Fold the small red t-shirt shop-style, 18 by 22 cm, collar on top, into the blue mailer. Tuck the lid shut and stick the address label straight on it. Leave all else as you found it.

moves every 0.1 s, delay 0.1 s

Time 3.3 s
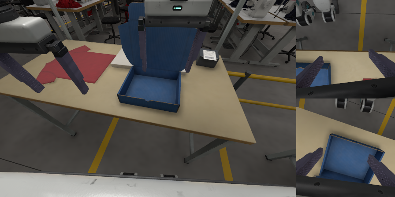C552 R512554323500600500400500504128e579498289 L434559304500600500400500504128e383485249 E503552

hold
E509499
E533498
E567496
E599495
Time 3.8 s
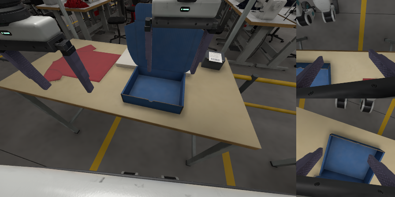C552 R519554321500600500401500512128e583498282 L440559308500600500401500512128e384485258 E507551

E622494
E631493
E625493
E604494
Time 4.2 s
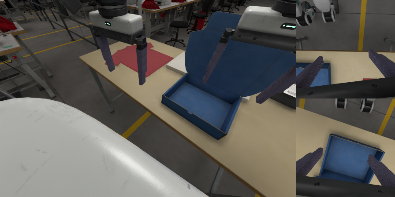C550 R561555299500600500419500559128e597499233 L485560327500600500419500559128e412485310 E536550

E570496
hold
hold
hold
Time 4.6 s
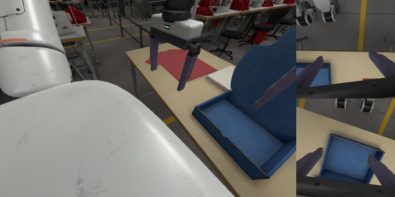C549 R579555277500600500441500581128e593499204 L515560326500600500441500581128e440486332 E554549

hold
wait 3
B500500502
B500500507
B500500515
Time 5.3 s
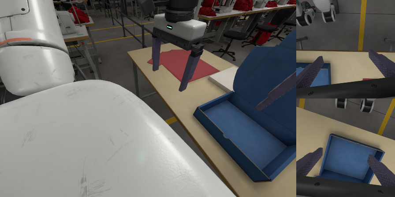C549 R579555276500600500441500581128e593499203 L516560326500600500442500581128e441486332 E554549

B500500522
B500500529
L499500500 B500500536
R499500501 B500500543
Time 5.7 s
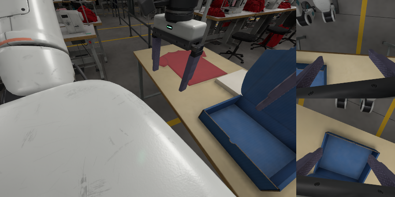C549 R579555276500600500441500581128e593499203 L516560326500600500442500581128e441486332 E554549

B500500549
B500500554
B500500559
B500500564
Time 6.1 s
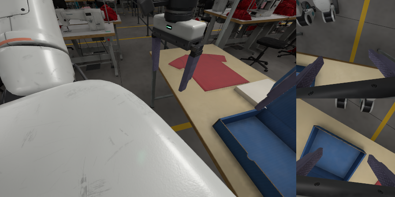C549 R579555276500600500441500581128e593499203 L515560326500600500442500581128e441486332 E554549

B500500569
L499500501 B500500573
B500500576
B500500578
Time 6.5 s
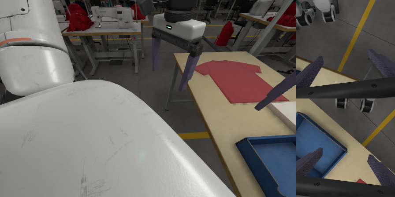C549 R579555276500600500441500581128e593499203 L515560326500600500442500581128e440486332 E554549

B500500580
R500500501 B500500582
B500500583
B500500582
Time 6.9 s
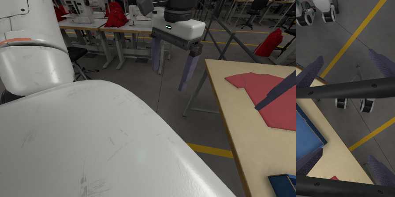C549 R579555276500600500441500581128e593499203 L515560326500600500442500581128e440486333 E554549

B500500581
B500500581
B500500579
B500500576
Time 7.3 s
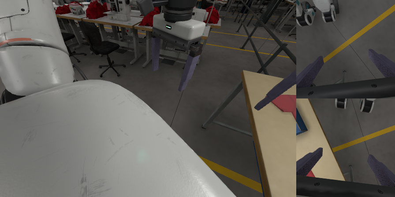C549 R579555276500600500441500581128e593499203 L515560326500600500442500581128e440486333 E554549

B500500573
R500500499 B500500569
B500500564
B500500560
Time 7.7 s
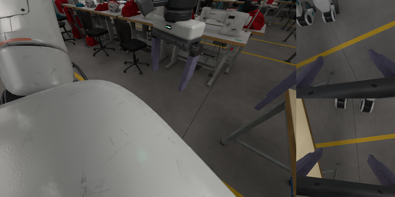C549 R579555276500600500441500581128e593499203 L515560326500600500442500581128e440486332 E554549

B500500555
B500500549
L501500499 B500500542
B500500536
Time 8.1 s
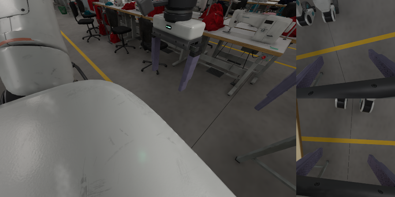C549 R579555276500600500441500581128e593499203 L515560326500600500442500581128e440486332 E554549

R501500499 B500500529
B500500522
B500500515
L501500500 B500500508
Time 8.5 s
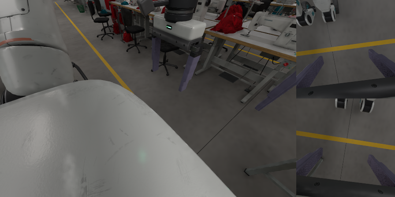C549 R579555276500600500441500581128e593499203 L515560326500600500442500581128e441486332 E554549

B502500503
B509500500
B519500499
B529500500
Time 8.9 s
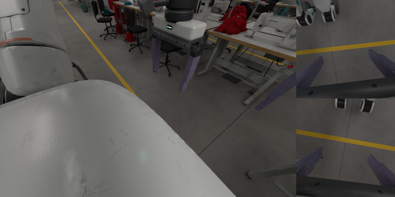C549 R579555276500600500441500581128e593499203 L516560326500600500442500581128e441486333 E554549

B537500500
R501500500 B545500500
B552500500
B558500500
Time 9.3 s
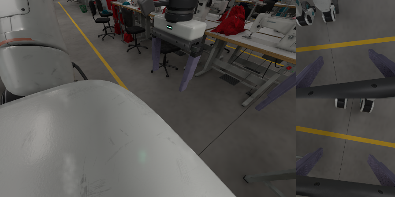C549 R579555276500600500441500581128e593499203 L516560326500600500442500581128e441486333 E554549

B562500500
B565500500
B567500500
B568500500
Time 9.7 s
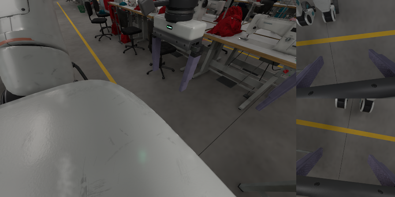C549 R579555276500600500441500581128e593499203 L516560326500600500442500581128e441486332 E554549

B566500500
B563500500
B559500500
B554500500
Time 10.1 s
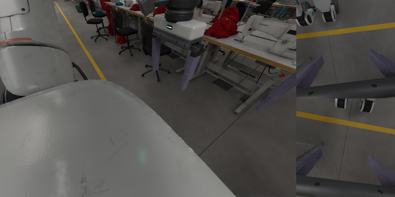C549 R579555276500600500441500581128e593499203 L515560326500600500442500581128e441486332 E554549

B547500500
B539500500
B531500500
B522500500
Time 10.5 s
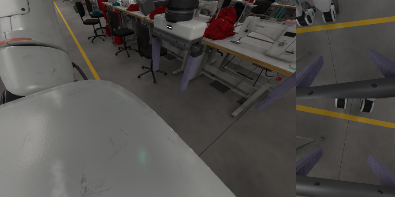C549 R579555276500600500441500581128e593499203 L515560326500600500442500581128e441486332 E554549

B513500500
B504500499
B501500495
B503500488
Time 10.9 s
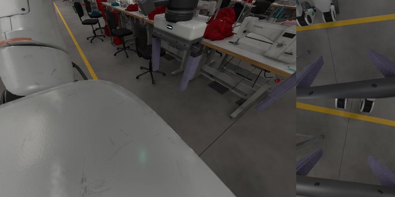C549 R579555276500600500441500581128e593499203 L515560326500600500442500581128e441486332 E554549

B507500482
B509500475
L501500500 B511500469
R500500499 B514499463
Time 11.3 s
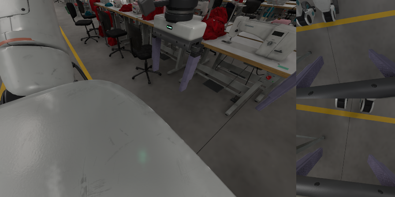C549 R579555276500600500441500581128e593499203 L516560326500600500442500581128e441486332 E554549

B516499457
B517499451
B519499446
R500500499 B521499441
